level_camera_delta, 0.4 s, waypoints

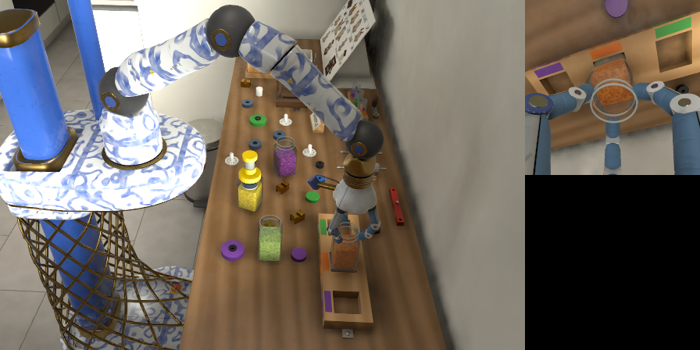R 202 807 790, 0 100 0, 77 0 63, 45, tips 0 -31 146, 28 17 147, -23 14 146. Base. Camera 943, 1 63 77, 100 -1 0

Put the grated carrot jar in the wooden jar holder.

R500519500500500500485t500522491i472482485m526487487 B500500500
